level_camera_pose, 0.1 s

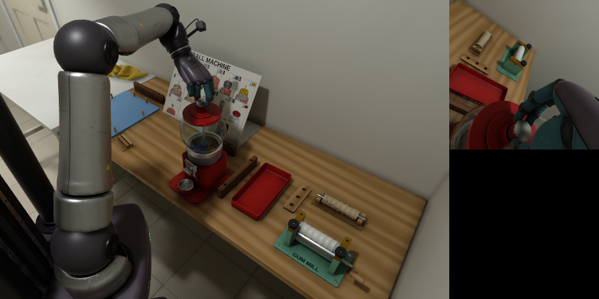R -67 497 770, 0 100 1, 70 1 -71, 21, tips 14 28 124, 24 64 126, 6 66 125, -10 43 56, -22 42 51. Base. Camera 823, 0 67 74, 100 0 0
R483624442500600501570501429021t500500500i500500500m500500500r500500500l500500500 B500500500

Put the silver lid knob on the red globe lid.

R483624442500600500571500429028t500496500i500504500m500504500
